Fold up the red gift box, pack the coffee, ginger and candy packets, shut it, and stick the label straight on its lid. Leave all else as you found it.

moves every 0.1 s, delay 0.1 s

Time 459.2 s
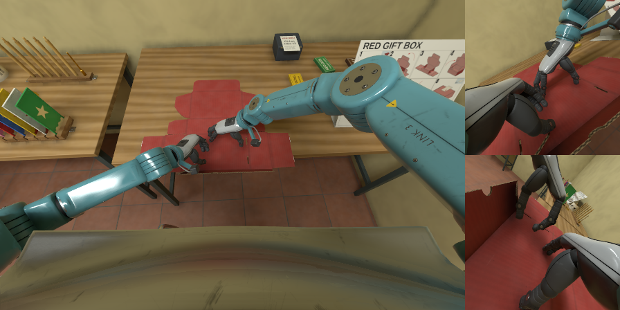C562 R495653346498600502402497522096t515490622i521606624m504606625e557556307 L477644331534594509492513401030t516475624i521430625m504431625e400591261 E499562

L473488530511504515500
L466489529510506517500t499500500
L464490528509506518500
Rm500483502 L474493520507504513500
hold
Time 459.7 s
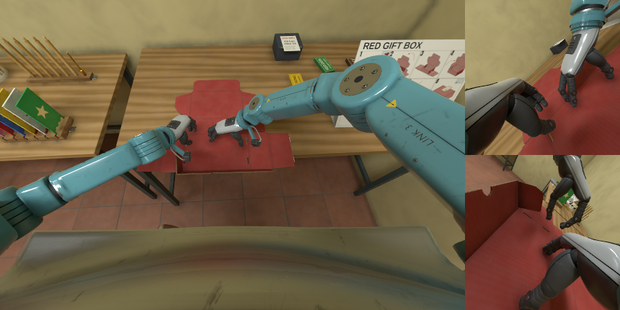C562 R495653346498600502402497522096t515490622i521606624m504606625e557556307 L461638346509596525478527406030t515476624i521430625m504431625e396585266 E499562

Rm500484502 L498500502
hold
hold
Rt504503501
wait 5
Rm500485502
hold
hold
hold
hold
Rm501485503
hold
hold
Rm500485503
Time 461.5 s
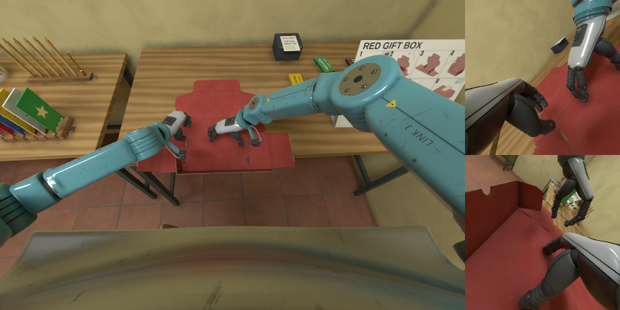C562 R496653346498600502402497522096t515490623i521606624m504606625e557556307 L460638347507596527477528407030t515476624i521430625m504431625e395585266 E499562

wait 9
Rm499485503
hold
hold
R505505495497501496500 L485502511503505499500e489489501
R504497495499504496500m500486503 L469503521507511498500
R501495492505513496500t501500501 L462502523509512497500
R497495486512522498500t498497500 L464501519508511497500
R494496482515530500500t497496500m500508498e499489502 L466503520508511497500
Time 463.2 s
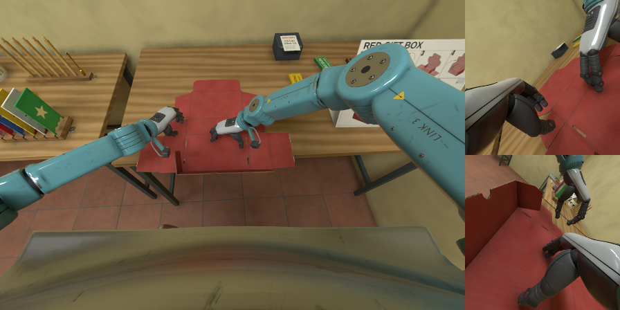C562 R496651343501600506406499533093t518492624i521606624m504593628e559549308 L449638354514593534466537413030t515476624i521430625m504431625e388578265 E499562

R492498482515534501500t497497499m500512497e502513497 L467508524508511496500
R490500483513537502500m500512497e507538490 L470514528507511496500
R489500484510538505500e507555481 L474517530506511497500
R492501489508529506500e504550479 L483515525504508498500
R497503495507514504500e504533484 L494515516
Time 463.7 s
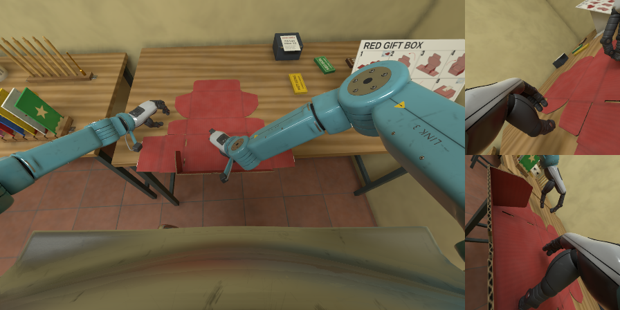C562 R491650335506596526443482580096t515488623i521606624m504605625e561566303 L434644368527587541453549427030t515476624i521430625m504431625e394576275 E499562

R500504500506504503500m500501500e506520490 L501517509
R500505500505500503500e506516491 L503516508
R500504501504500503500t503500501 L506512506500501500500
L511506503500502500500
R501502501 L515502501500503500500
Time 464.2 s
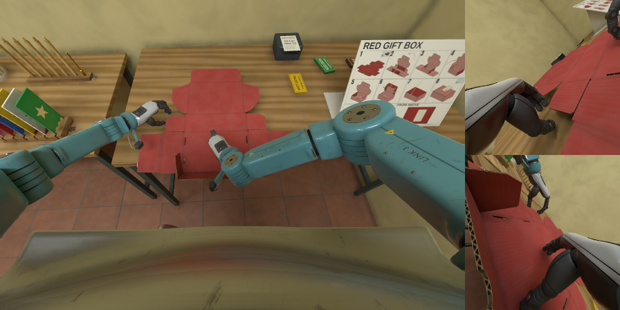C562 R490651334504594533450473582096t513487622i521606624m504606625e563572299 L436651373529587541451550429030t515475624i521430625m504431625e404580281 E499562

Rt504502501 L517502500500503500500
R500503501497500498500e500502499 L513501501500503500500
R500504502492500495500e499501500 L506501500t501502500
R499504503489500493500t504501500e497500500
R499504503487500492500e494497502 Lt501502501
